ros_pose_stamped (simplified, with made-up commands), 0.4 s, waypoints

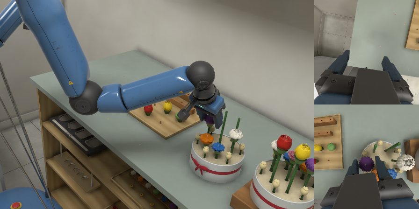R 488 -521 156, 50 5 -87, 8 -100 -1, 48. L 400 238 193, 41 3 -91, -2 -100 -4, 94. Base. Camera -297 -1005 739, 63 58 -52, 71 -70 8
right_pose: {position: {x: 0.4880, y: -0.5207, z: 0.1561}, orientation: {x: -0.966, y: -0.037, z: -0.257, w: 0.015}}
right_gripper: {position: 0.0483}
left_pose: {position: {x: 0.3999, y: 0.2379, z: 0.1935}, orientation: {x: -0.978, y: 0.014, z: -0.208, w: 0.019}}
left_gripper: {position: 0.0940}
base: {forward: 0.0000, left: 0.0000, turn_left: 0.000}

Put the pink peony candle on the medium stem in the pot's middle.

right_pose: {position: {x: 0.4885, y: -0.5199, z: 0.1810}, orientation: {x: -0.965, y: -0.037, z: -0.257, w: 0.014}}
left_pose: {position: {x: 0.3997, y: 0.2380, z: 0.1937}, orientation: {x: -0.978, y: 0.014, z: -0.208, w: 0.019}}
base: {forward: -0.0001, left: -0.0002, turn_left: 0.000}
